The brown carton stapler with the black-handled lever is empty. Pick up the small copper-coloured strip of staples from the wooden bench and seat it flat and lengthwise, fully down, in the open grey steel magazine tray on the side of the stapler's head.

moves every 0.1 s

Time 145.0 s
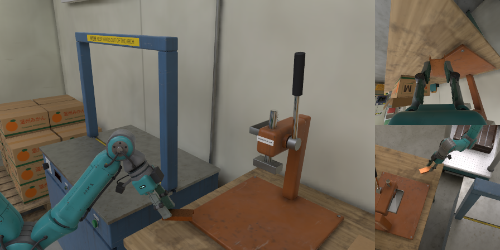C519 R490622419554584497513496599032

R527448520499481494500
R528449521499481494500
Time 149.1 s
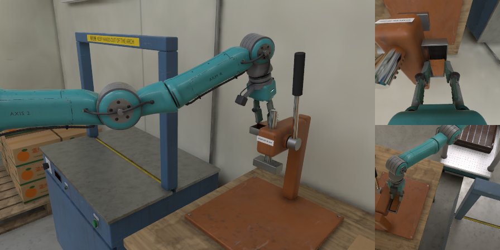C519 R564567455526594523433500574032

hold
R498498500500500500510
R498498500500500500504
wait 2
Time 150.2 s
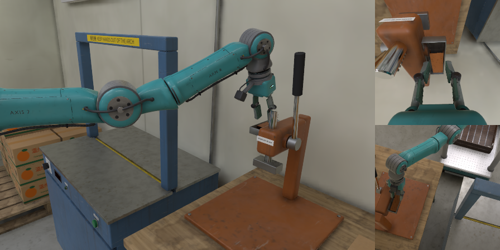C519 R563562455526594523433500574036

R483469498
R478469496
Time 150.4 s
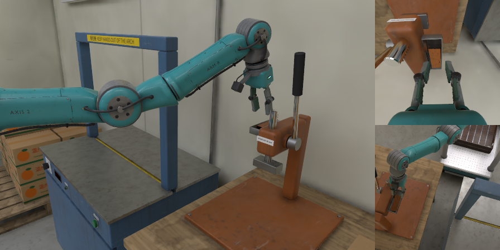C519 R559556455526594523433501575036

R478473495
R482480496
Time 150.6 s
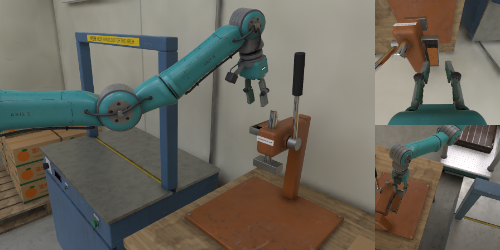C519 R556551454526594523433501575036

R488488498
R494495499
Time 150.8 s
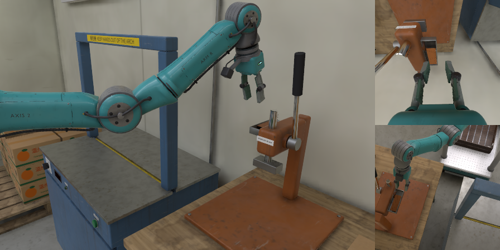C519 R552547453526594523433501575036

hold
hold
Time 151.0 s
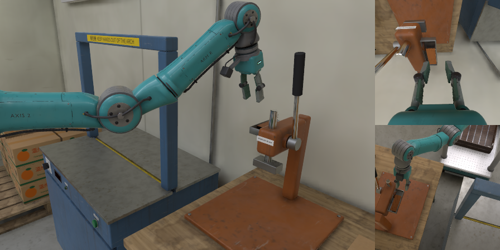C519 R552547453526594523433500574036

hold
hold
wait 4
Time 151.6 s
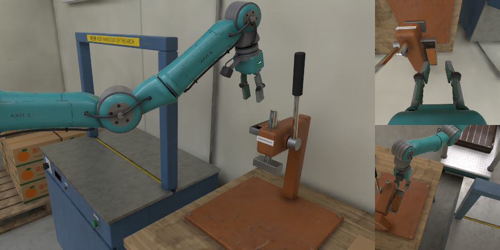C519 R552547453526594523433500574036

hold
hold
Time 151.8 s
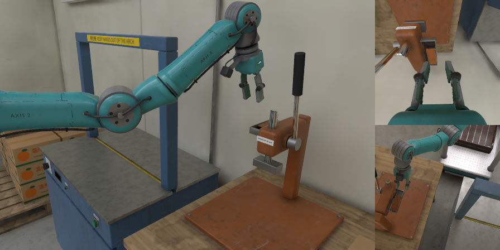C519 R552547453526594523433500574036

hold
hold
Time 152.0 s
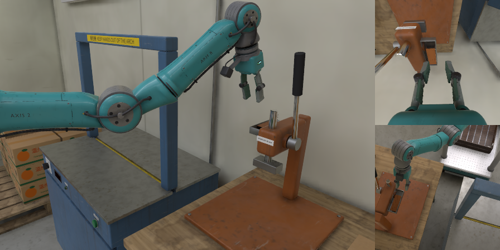C519 R552547453526594523433500574036

hold
hold
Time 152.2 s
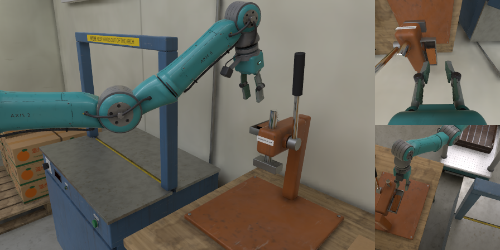C519 R552547453526594523433500574036

done
